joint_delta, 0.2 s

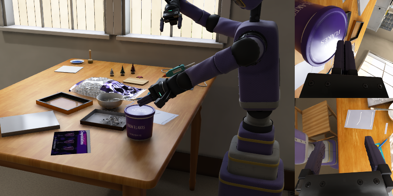R joints 98 39 -59 74 -50 91 -38, 409 -67 325, -15 81 -57, 97 3 -22, 68. L joints 28 104 -51 122 3 -23 8, 391 353 130, 85 3 -53, 53 2 85, 0. Torso joints 274. Camera -1 1486 580, 29 -89 -34, -95 -32 1

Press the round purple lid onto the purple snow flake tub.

R499502501504500499501500 L547584467553505528534530
